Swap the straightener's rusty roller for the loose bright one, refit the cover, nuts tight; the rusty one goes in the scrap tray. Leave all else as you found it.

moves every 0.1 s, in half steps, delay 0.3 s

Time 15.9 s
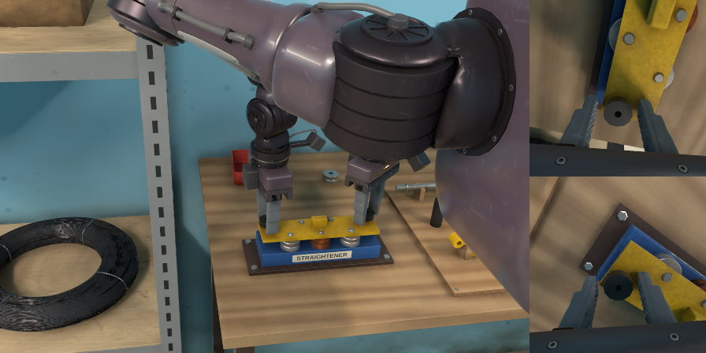C531 R552648474500600500421500439033e621555461 L505648465500600500512500401041e472536414

hold
hold
hold
hold
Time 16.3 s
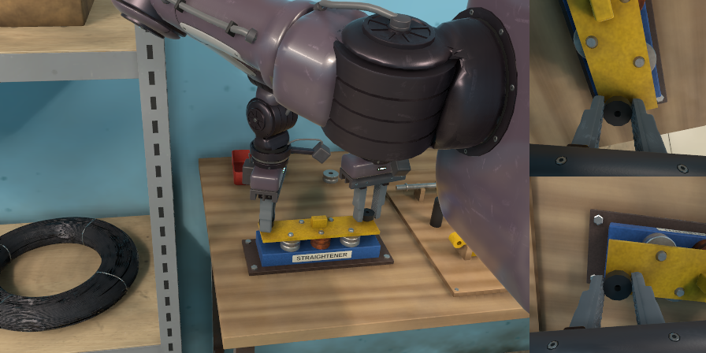C531 R552648474500600500407500463026e621557461 L505648465500600500484500401027e473534414

R503500499500462500500 L501498498500464500500
R503500499500424500500 L501498498500424500500
R503500499500404500500 L501498498500404500500
R503500499500394500500e491472500 L501498498500396500500
R503500499500390500500 L501498498500392500500
R503500499500390500500 L502498496500392500500
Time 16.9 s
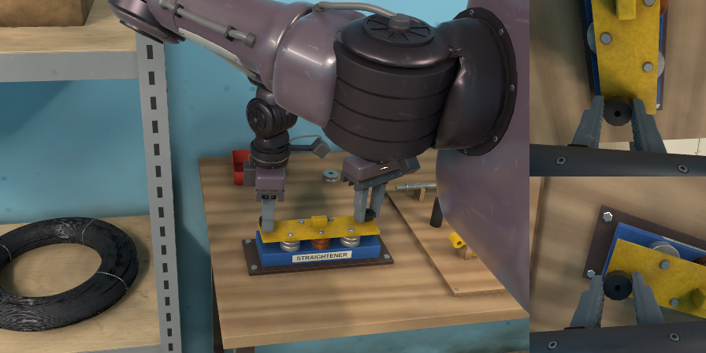C531 R552648474500600500427500432026e620554461 L505648465500600500521500402026e471537413

R504500500500390500500e483466499 L502498496500392500500
R504500500500390500500 L503498497500392500500
R504500500500390500500 L503498497500390500500
R504500502502390501500 L504498495500392500500e500518500
